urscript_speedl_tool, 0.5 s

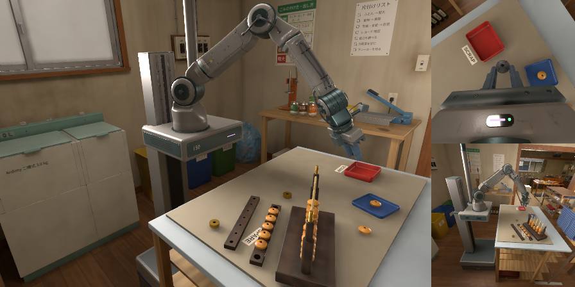R 468 355 840, 48 86 14, 27 0 -96, 27. Base. Camera 489, -1 33 94, 100 4 0

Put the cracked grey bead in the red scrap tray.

speedl(in_tool([0.090, -0.101, 0.169, 0.14, -0.15, -0.26]), a=5)
rq_move(195)
set_base([0.000, 0.000, 0.000])
